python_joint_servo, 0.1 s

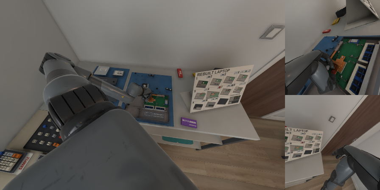R joints 59 74 -26 98 -108 88 -149, 582 -241 430, 0 0 -100, 100 0 0, 96, tips 17 -13 122, 29 106 123, 6 107 125, -18 107 121. L joints -12 85 -42 125 1 -39 93, 402 333 30, -2 -6 -100, -98 -18 3, 7, tips 17 -30 108, 25 -63 109, 6 -44 71, -13 -40 63. Torso joints 737. Base. Head 48 55. Camera 99 53 661, 39 43 -82, 74 -68 0
right.servo_j([1.030, 1.298, -0.457, 1.714, -1.878, 1.528, -2.593])
right.gripper.move(0.096)
right.move_thumb(0.017, -0.013, 0.122)
right.move_index(0.029, 0.106, 0.123)
right.move_middle(0.006, 0.107, 0.125)
right.move_ring(-0.018, 0.107, 0.121)
left.servo_j([-0.214, 1.491, -0.732, 2.187, 0.021, -0.688, 1.627])
left.gripper.move(0.007)
left.move_thumb(0.017, -0.030, 0.108)
left.move_index(0.025, -0.063, 0.109)
left.move_middle(0.006, -0.044, 0.071)
left.move_ring(-0.013, -0.040, 0.063)
torso.move(0.737)
base.move(0.000, 0.000, 0.000)
head.move(0.829, 0.954)

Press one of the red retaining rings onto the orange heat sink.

left.gripper.move(0.008)
left.move_index(0.026, -0.063, 0.109)
left.move_middle(0.006, -0.044, 0.075)
left.move_ring(-0.013, -0.040, 0.066)
head.move(0.828, 0.954)
